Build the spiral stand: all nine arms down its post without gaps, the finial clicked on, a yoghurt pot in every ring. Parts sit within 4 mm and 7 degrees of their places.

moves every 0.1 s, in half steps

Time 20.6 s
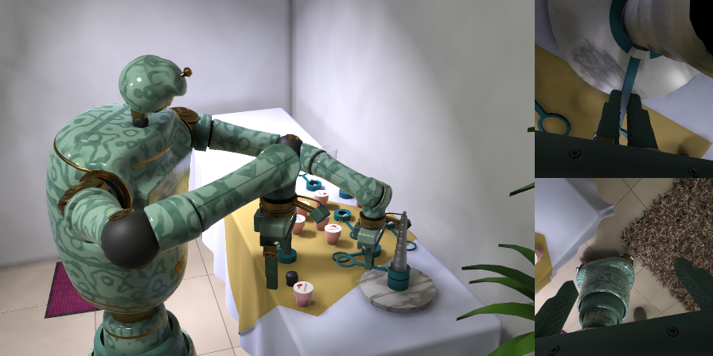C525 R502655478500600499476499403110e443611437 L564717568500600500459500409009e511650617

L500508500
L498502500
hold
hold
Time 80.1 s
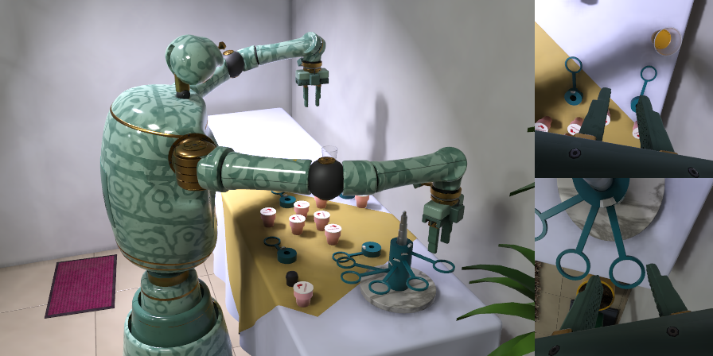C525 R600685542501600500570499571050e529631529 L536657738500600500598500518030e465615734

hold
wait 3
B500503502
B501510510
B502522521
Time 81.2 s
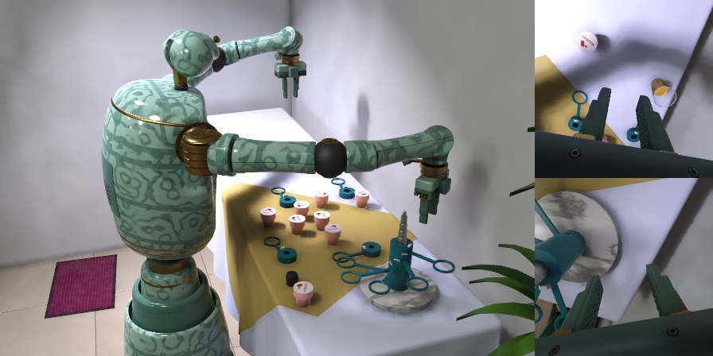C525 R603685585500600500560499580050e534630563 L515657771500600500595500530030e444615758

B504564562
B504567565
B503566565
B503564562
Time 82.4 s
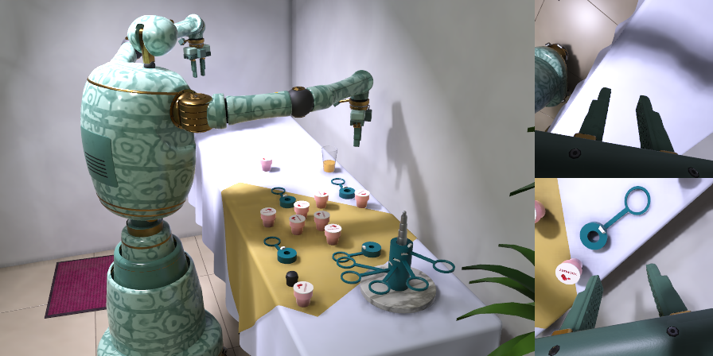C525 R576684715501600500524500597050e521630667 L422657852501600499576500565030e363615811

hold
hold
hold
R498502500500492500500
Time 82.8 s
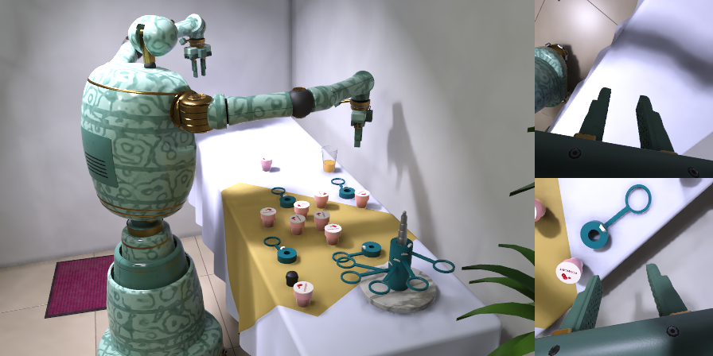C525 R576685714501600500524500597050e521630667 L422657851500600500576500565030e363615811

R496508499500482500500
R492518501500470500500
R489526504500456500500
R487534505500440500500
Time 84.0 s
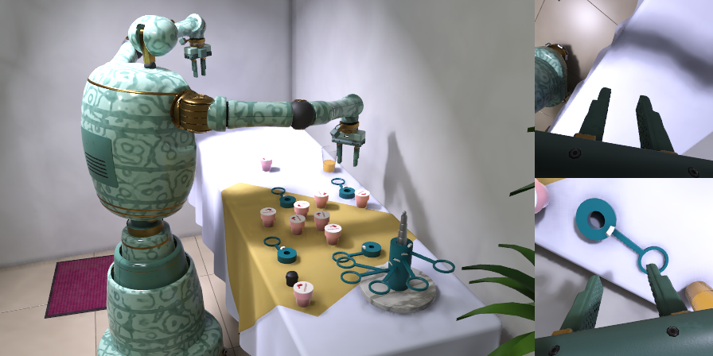C525 R568707718500600500410500543050e521640664 L422657851500600500576500565030e363615811

R483542507502424500500
R485536505500434500500
R489528506500446500500
R493520503500462500500
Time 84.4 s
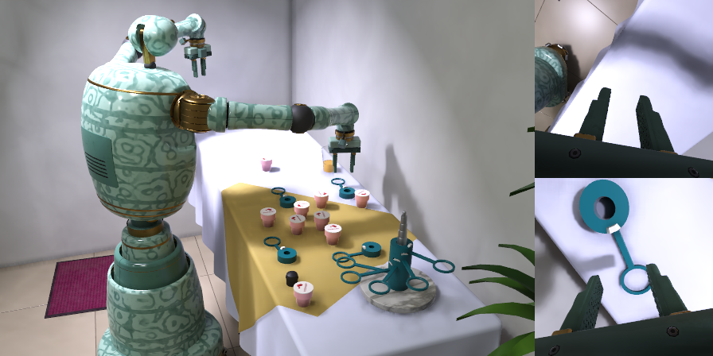C525 R565715719500600500400500495050e521643665 L422657851500600500576500565030e363615811

R494512501500476500500
R496504501
hold
R500498500500500500500
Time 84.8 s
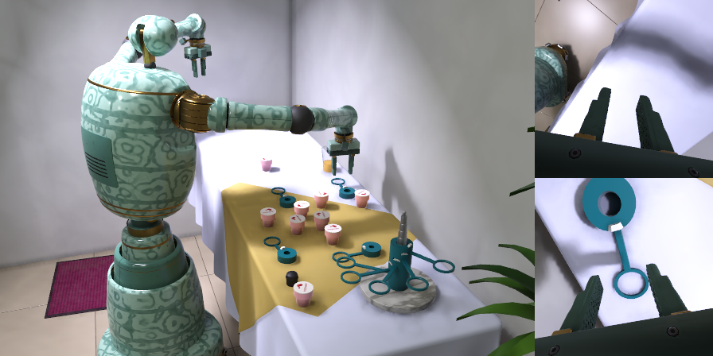C525 R564717720500600500401500484050e521644665 L422657851500600500576500565030e363615811

hold
hold
R498510498502500500480
R497522496
R497536496
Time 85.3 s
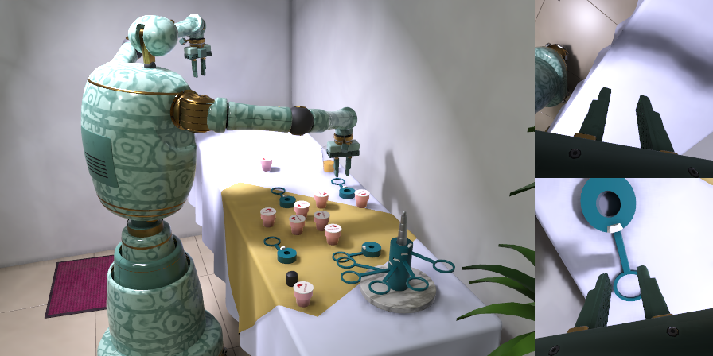C525 R564719719500600500401500484030e520645665 L422657851500600500576500565030e363615811

R498544498
R496546499
R498538498
R500524500
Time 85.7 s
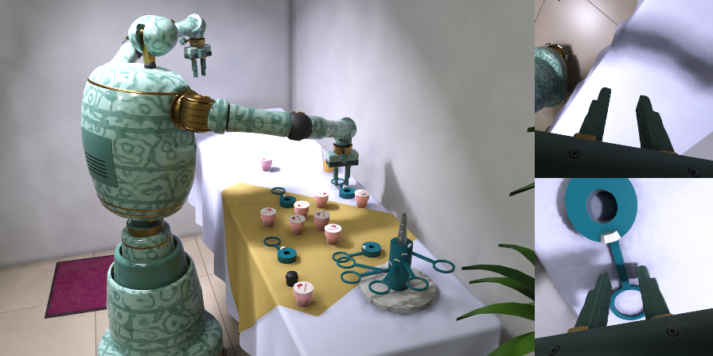C525 R564728719500600500401500484030e519650667 L422657851500600500576500565030e363615811

R500510500
R500504498
hold
hold
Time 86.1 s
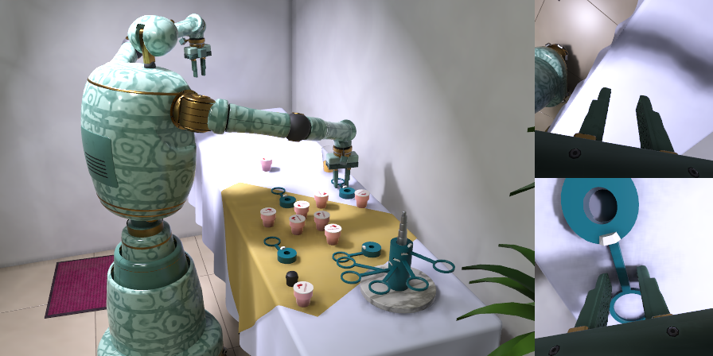C525 R564730719500600500401500484030e518651668 L422656851501600500576500565030e363615811

R500502498500498500470
hold
R500502498500500500500
hold
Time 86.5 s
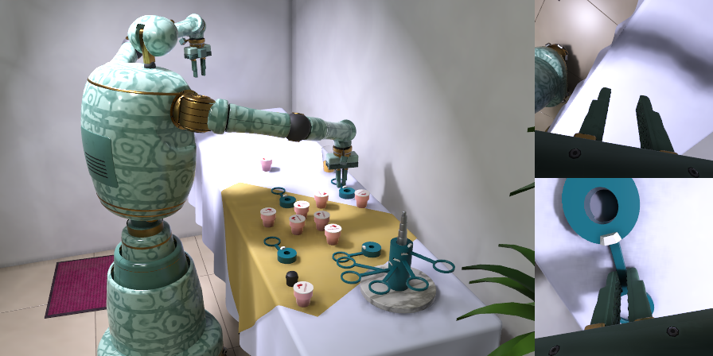C525 R564730719500600500401500483009e519651668 L422657851500600500576500565030e363615811

hold
hold
R502490498500502500500
R503474495500506500500
R508450486500518500500
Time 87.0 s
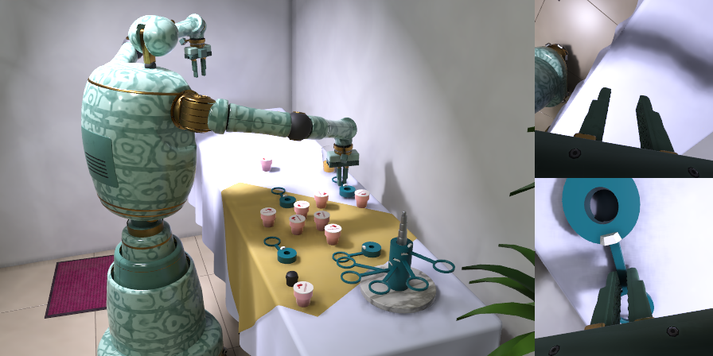C525 R564727719500600501401500487009e519650667 L423657851500600500576500565030e363615811

R508432478500532500500
R516412466500548500500
R520402457500560500500
R525396448498570500500
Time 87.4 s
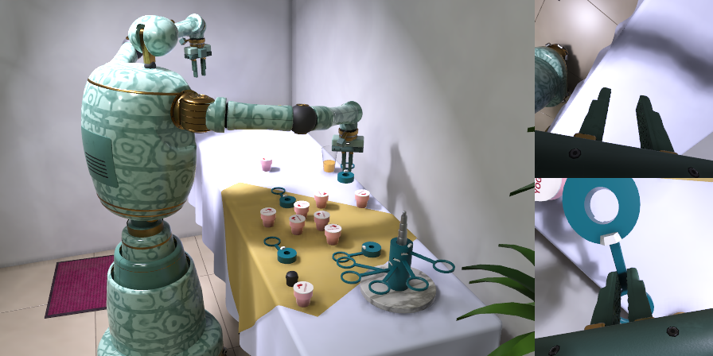C525 R568708711501600501403501525009e522640657 L422657851500600500576500565030e363615811

R526396444498578502500
R528394444500580502500
R528394444500582500500
R528396446498580500500
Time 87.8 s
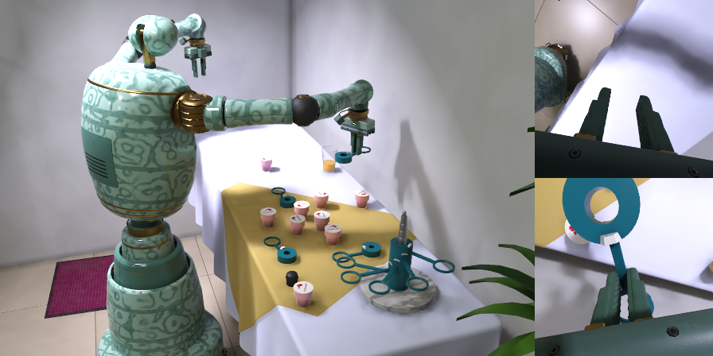C525 R574686699500600501434500575009e523631648 L422656851500600500576500565030e363615811

R527400448498578500500
R524412453498568500500
R519428462500554500500
R511450473500538500500
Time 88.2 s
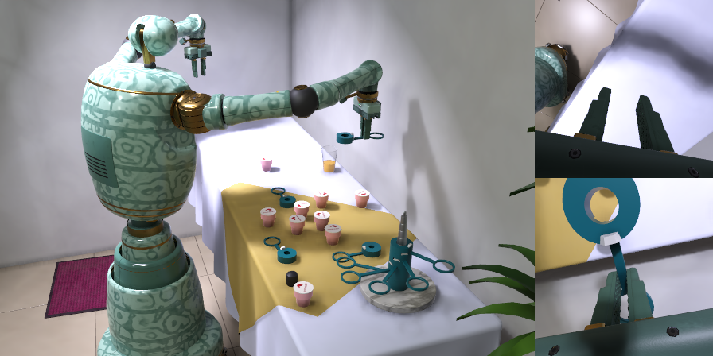C525 R579669690501600501474499597009e522623645 L422656851500600500576500565030e363615811

R507468482498524500500
R504484491498512500500
hold
R498498500
hold
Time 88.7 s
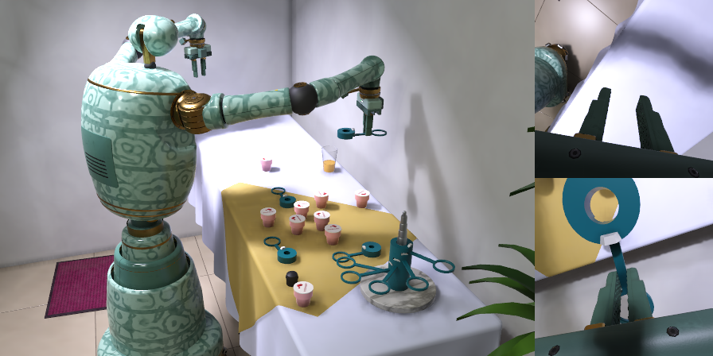C525 R579666689500600500482500598009e522621645 L422657851500600500576500565030e363615811

hold
B499495497
B497488493
B494479488
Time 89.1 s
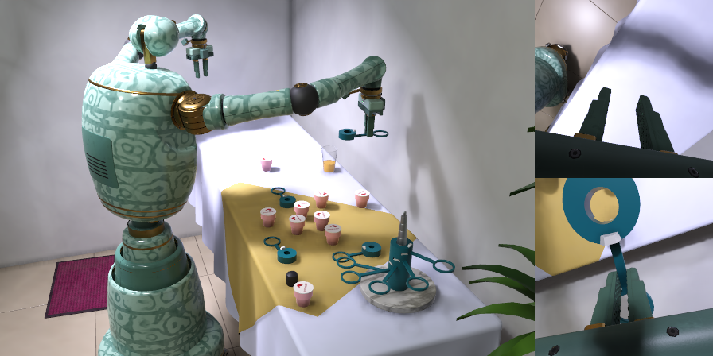C525 R581666684501600500483500599009e523621642 L426657848501600499577500564030e365615809

B492470483
B490463478
B488458475
B486453473
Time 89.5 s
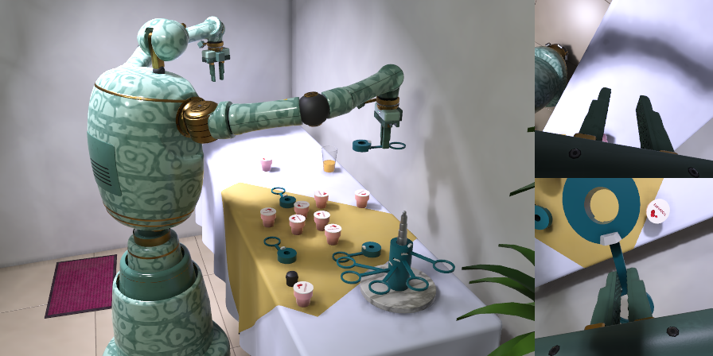C525 R589666656500600500490500599009e528621620 L446657830500600500581500559030e381615797

B486450471
B485448470
B485448469
B486450471
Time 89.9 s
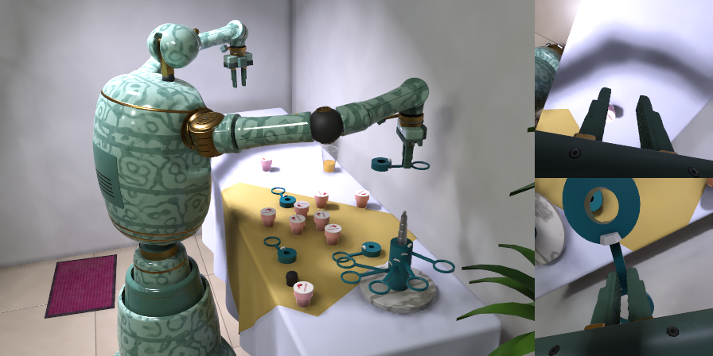C525 R598666617500600500498500600009e533621588 L471656803500600500586500551030e403615777

B487453472
B488458476
B490464479
B492471483
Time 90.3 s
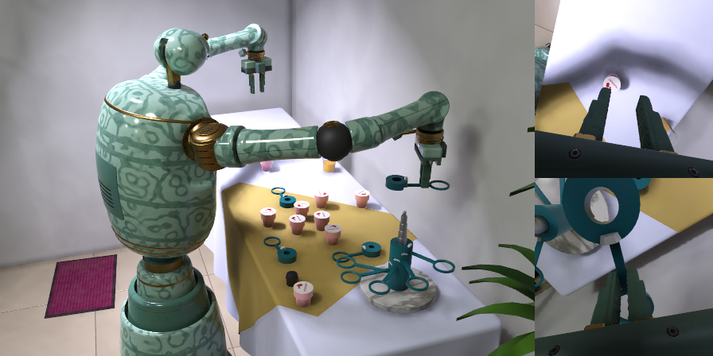C525 R602667587500600500505500600009e536621561 L488656782500600500589500545030e419615759

B494479487
B497488493
hold
hold
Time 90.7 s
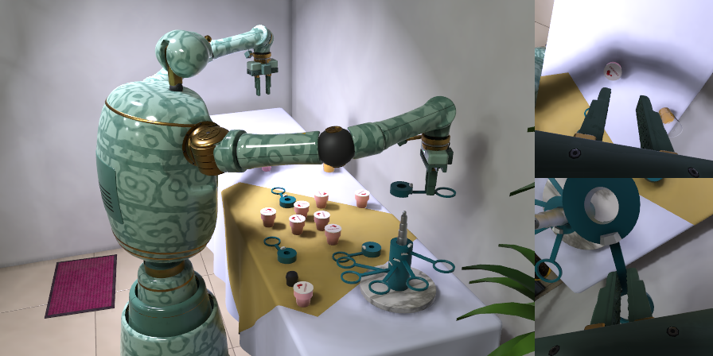C525 R602666580500600500507500600009e536621552 L492656776500600500590500544030e424615753

hold
hold
hold
hold
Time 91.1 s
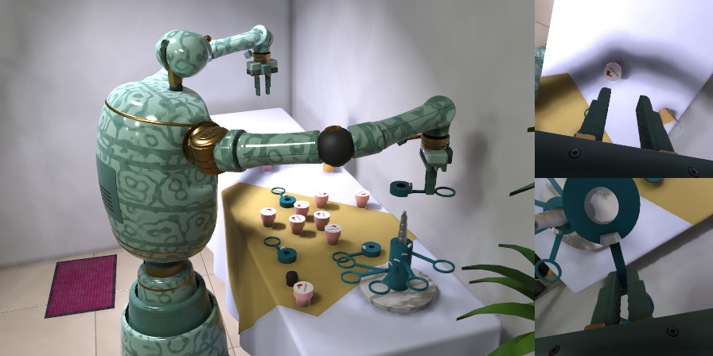C525 R602666580500600500507500600009e536621552 L492656776500600500590500544030e424615753

hold
R495498474
R494498446
R492498414
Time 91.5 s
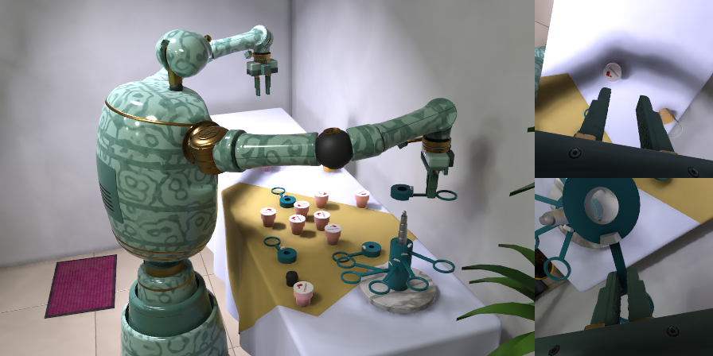C525 R602666572501600500507500600009e535621549 L492657776500600500590500544030e424615753

R489498400
R491504422
R494514458
R497540486498500502500
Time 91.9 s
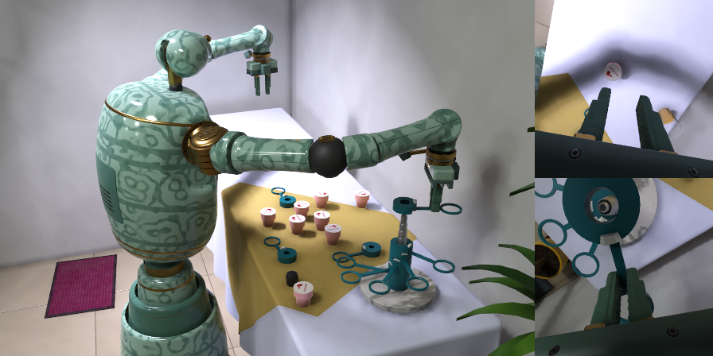C525 R600669559500600500507500600009e531622540 L492656776500600500590500544030e424615753

R499560496
R500562498
R498550498
R498526500
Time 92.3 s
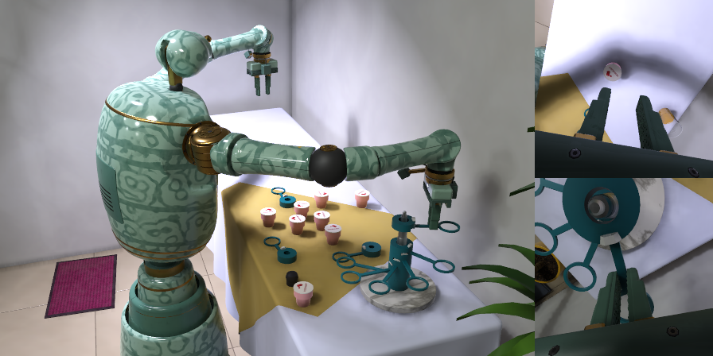C525 R600681558500600500507500600009e531627539 L492656776500600500590500544030e424615753

hold
hold
hold
R498504498
R498510498
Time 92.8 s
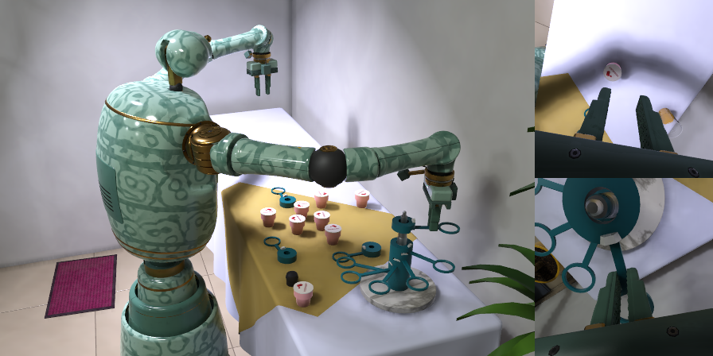C525 R600682558500600500507500600009e531628539 L492656776500600500590500544030e424615753

R498520500
R498528500
R498532498
R500528498
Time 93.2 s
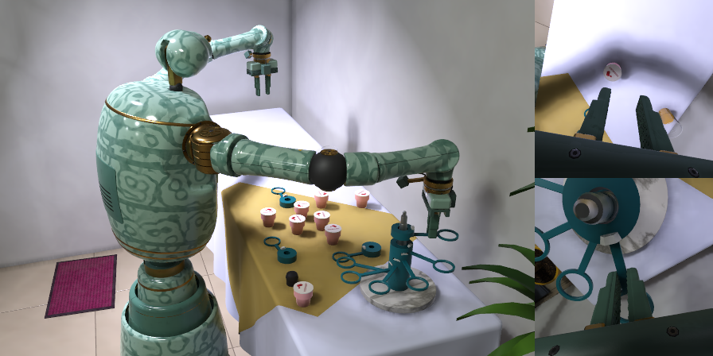C525 R600688558500600500507500600009e531630539 L492657776500600500590500544030e424615753

R500524498
R498520500
R498514500
R498508500
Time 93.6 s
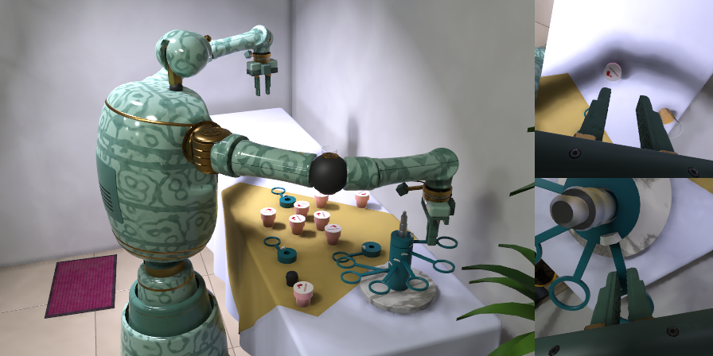C525 R600692558500600500507500600009e531632539 L492656776500600500590500544030e424615753

hold
hold
R498502500500500498521
hold
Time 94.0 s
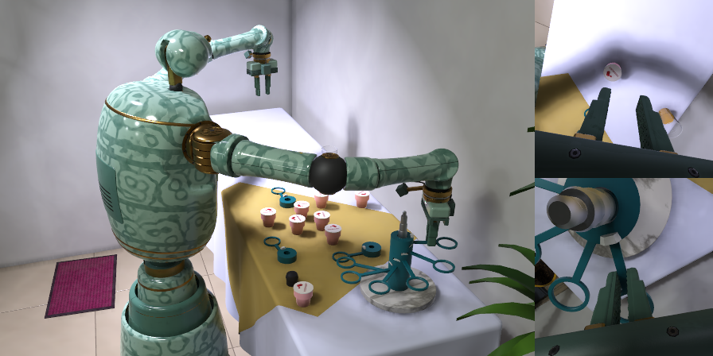C525 R600693558500600500507500600014e531632539 L492657776500600500590500544030e424615753

R500502498
hold
R500496498
R500492500
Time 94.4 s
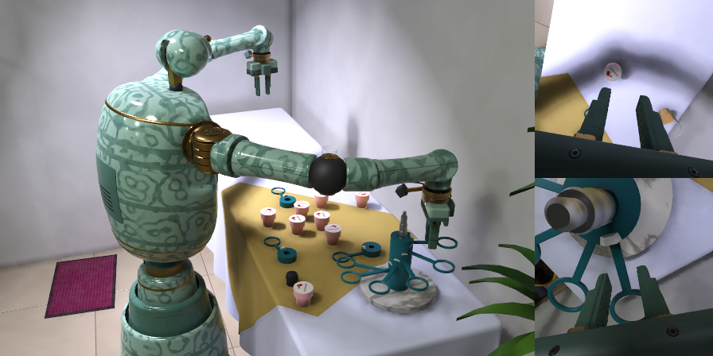C525 R600693558500600500507500600030e531633539 L492657776500600500590500544030e424615753

R504486499
R508480499
R509476502
R510474510500496500500
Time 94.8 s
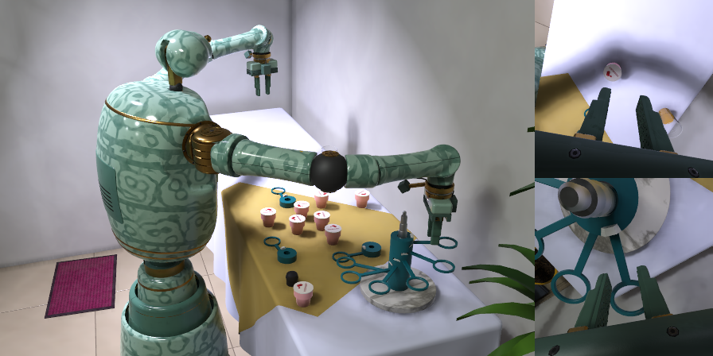C525 R602689558500600500507500600030e532631540 L492656776500600500590500544030e424615753

R503476524500490500500
R485484541500484500500
R465494564500476500500
R447504583500468500500
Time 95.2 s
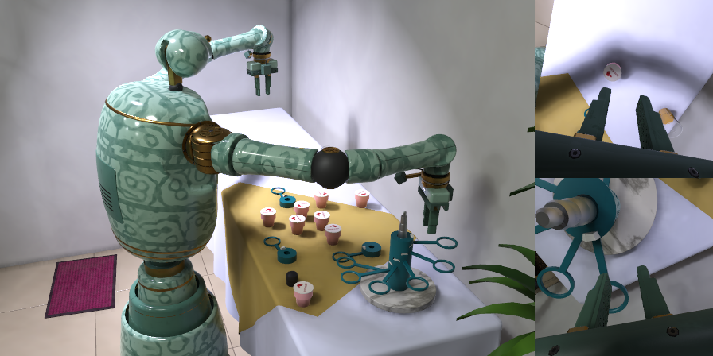C525 R599686567500600500495500600030e532630541 L492656776500600500590500544030e424615753

R435514598500462500500
R428520605500458500500
R423524608500458502500
R423524608500458502500
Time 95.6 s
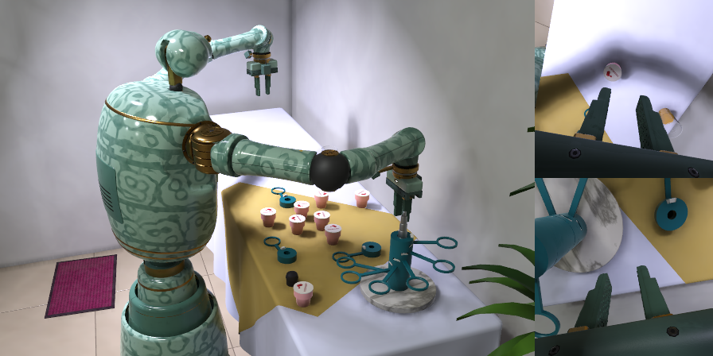C525 R585690589501600499467501594030e532631540 L492657776500600500590500544030e424615753

R423526610502458502500
R425526610502458502500
R425526608500458502500
R423526608500458500500e522506561
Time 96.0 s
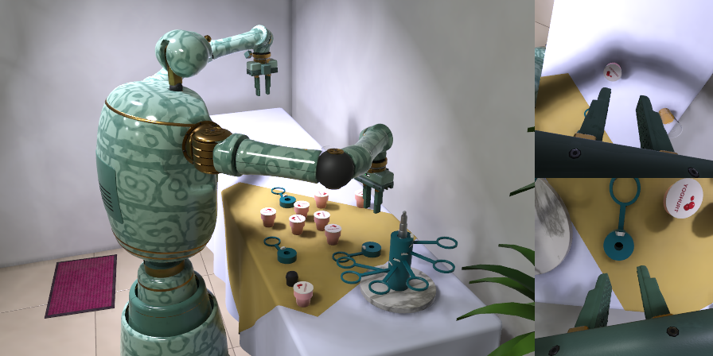C525 R570695612501600499439501579030e536634549 L492656776500600500590500544030e424615753

R424526606502458500500e521506569
R425524608502458502500
R425524608500458502500
R425526608500458500500
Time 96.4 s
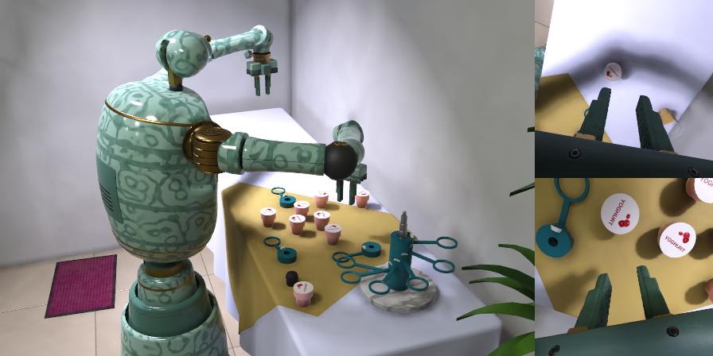C525 R554701635501600499418501557030e540635566 L492656776500600500590500544030e424615753

R425526608502460500500
R424526606502460502500
R426524606500458502520
R427524608500458500500
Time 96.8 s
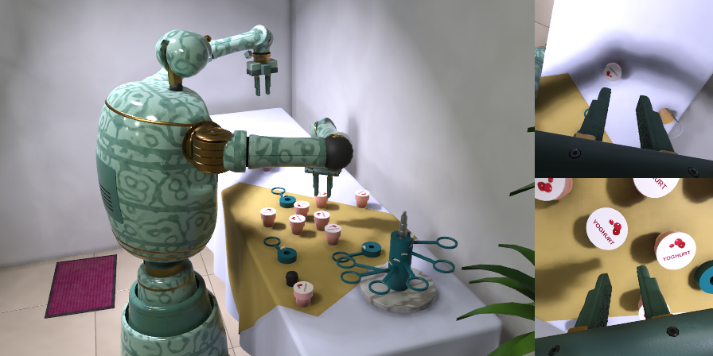C525 R538707658500600499404501529038e540639588 L492656776500600500590500544030e424615753

R425524610502458500500
R425526608502458500500
R424526606502458500500
R428526605502460500500
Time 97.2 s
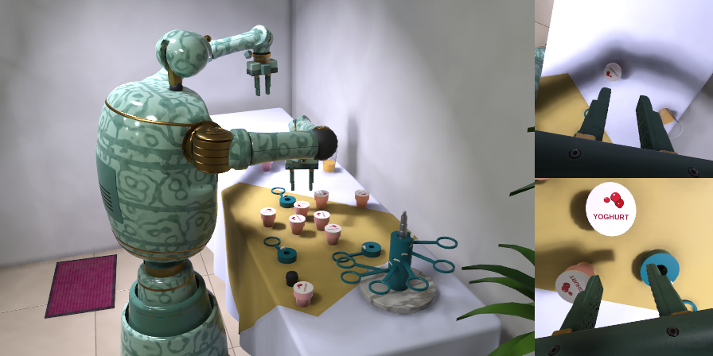C525 R523712682501600499400501499050e532642612 L492657776500600500590500544030e424615753

R433526598502464500500
R444522582500470500500
R459516563502476500500
R473512542502484500500
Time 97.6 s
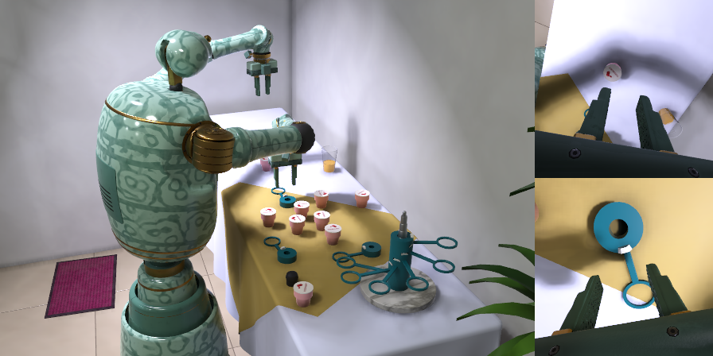C525 R511717700501600499403500476050e518645631 L492657777500600500590500544030e424615753

R486506523502490500500
hold
hold
hold
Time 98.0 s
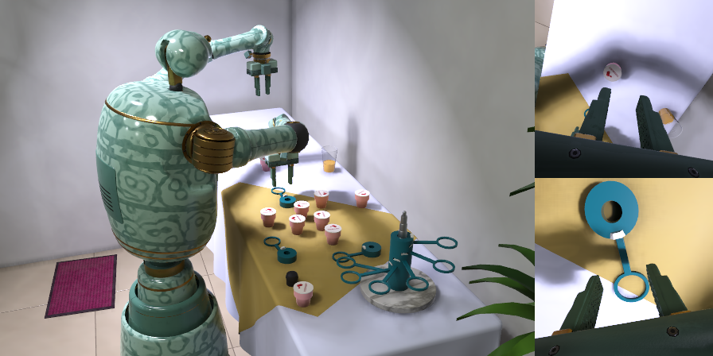C525 R509718703501600500404501471050e515646633 L492657776500600500590500544030e424615753

hold
hold
hold
R502500498
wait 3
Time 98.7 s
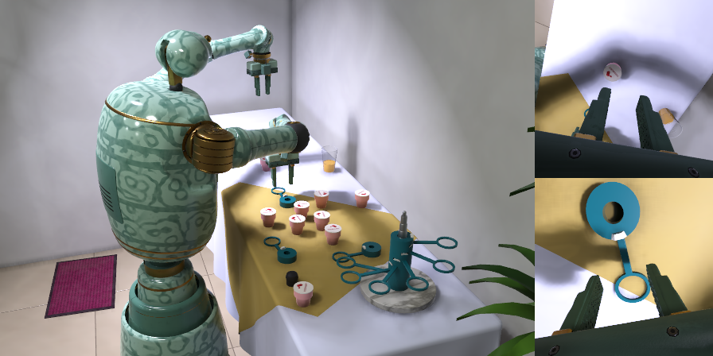C525 R509718703501600500404501471050e515646633 L492657776500600500590500544030e424615753

R496514501500500500480
R494532501
R494546501500500502500
R496550501
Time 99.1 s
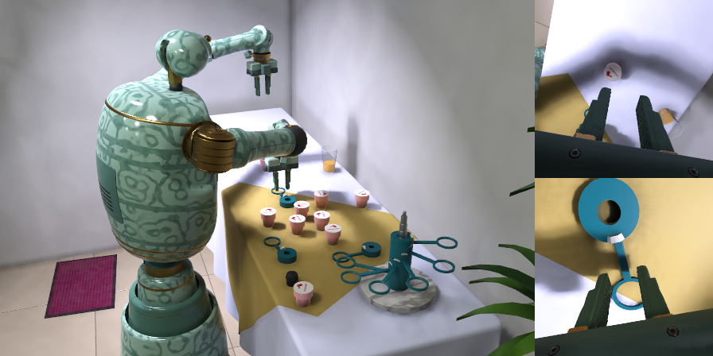C525 R508724703500600500404500471030e513650634 L492657777500600500590500544030e424615753

R498538498
R498520498
hold
R500500500
